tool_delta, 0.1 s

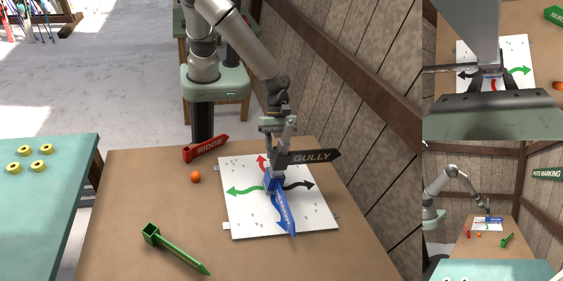R 217 572 544, 6 83 -56, -99 0 -11, 43. Base. Camera 740, 1 69 73, 100 -1 0

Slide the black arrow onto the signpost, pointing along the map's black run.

R486500519500500500490 B500500500
